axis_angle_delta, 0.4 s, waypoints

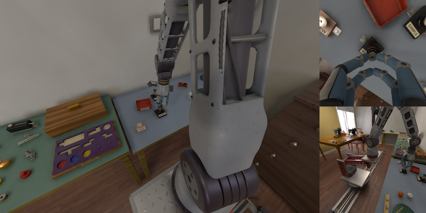R 713 -115 91, 0 0 -100, 69 -72 0, 14, tips 19 -15 147, 18 15 147, -18 5 143, -18 -5 143. Base. Head -31 45. Camera 306 149 549, 61 -36 -71, -51 -86 0

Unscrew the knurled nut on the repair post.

position: 1.6 -0.5 0.1; rotation: 0.00 0.00 1.00 54.4; gripper: 0.0; thumb: 0.0 1.7 -0.8; index: 0.0 -2.4 -1.1; middle: 0.0 -1.4 -0.7; ring: 0.0 1.4 -0.7
base: 0.0 0.0 0.0
head: -0.1 -0.1
